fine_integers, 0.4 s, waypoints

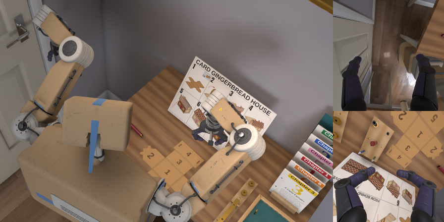R 419 -235 165, 0 1 -100, -31 95 1, 47, tips 0 -38 138, 0 25 131. L 398 431 232, 0 0 -100, 0 -100 0, 126, tips 0 75 146, 0 -74 147. Base. Camera -429 -382 1628, 51 20 -84, 47 -88 8
41871,-23475,16493,4918,-31000,-112,4660,0,-3812,13814,0,2508,13062,39790,43052,23161,31400,0,-21,12610,0,7452,14604,0,-7406,14654,0,0,0

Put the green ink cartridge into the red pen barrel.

44591,-28720,10755,5867,-30880,-48,2650,0,-2333,13032,0,1792,13055,39820,43023,23152,31409,1,-6,12610,0,7452,14604,0,-7406,14654,13,12,0
